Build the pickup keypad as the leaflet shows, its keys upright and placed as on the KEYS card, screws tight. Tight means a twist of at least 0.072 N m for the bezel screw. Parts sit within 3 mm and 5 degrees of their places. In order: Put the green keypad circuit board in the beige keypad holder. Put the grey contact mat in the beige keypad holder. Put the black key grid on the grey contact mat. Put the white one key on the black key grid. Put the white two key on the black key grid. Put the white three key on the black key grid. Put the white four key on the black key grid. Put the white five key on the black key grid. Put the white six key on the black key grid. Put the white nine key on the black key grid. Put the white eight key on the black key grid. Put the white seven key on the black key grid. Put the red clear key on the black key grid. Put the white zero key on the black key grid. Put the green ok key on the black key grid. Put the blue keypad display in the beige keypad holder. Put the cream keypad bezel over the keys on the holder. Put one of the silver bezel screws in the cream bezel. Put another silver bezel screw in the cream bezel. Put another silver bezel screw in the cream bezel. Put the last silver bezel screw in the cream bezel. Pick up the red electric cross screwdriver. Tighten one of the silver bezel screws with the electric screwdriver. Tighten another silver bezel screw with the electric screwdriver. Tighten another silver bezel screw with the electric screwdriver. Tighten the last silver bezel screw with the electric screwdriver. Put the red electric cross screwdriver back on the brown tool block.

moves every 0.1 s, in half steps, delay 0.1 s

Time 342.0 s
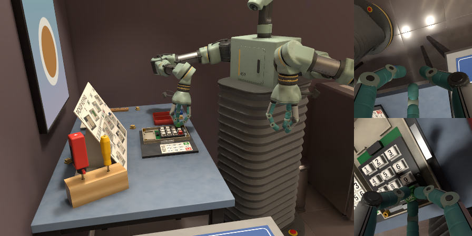C521 R496632585482597483577525559010t500487645i510505645m487507645e475576658 L585600484500600500540500408025t500520647i518490647m482490647e651560473

R499508504
R502506501
R502504504500500500500
R503502507502500501500
Rt499510494i498499499
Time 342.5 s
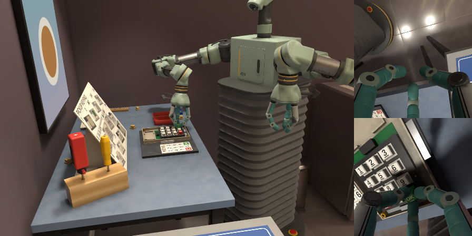C521 R496634586488597481577522560010t500487645i510505645m487508645e476578661 L585600484500600500540500408025t500520647i518490647m482490647e651560473

R503500507504500501500t499511494m511488492
R505500503506500502500
R505500503510500500500
R503500499511500498500
R501500498513500495500t499512494i497498499m512488492
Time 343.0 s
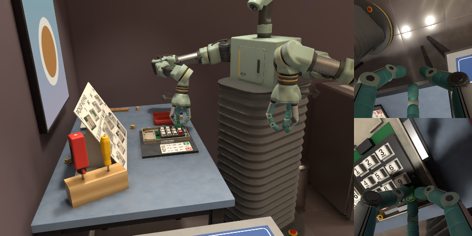C521 R497635586487598484577520560011t500486645i509506645m486507645e476578659 L585600484500600500540500408025t500520647i518490647m482490647e651560473

R501498498512500494500t499512494
R498498499510500492500t499512494i497497498m513487491
Rt499513494
R499498502504500498500t499511495i499498499m512488492
hold
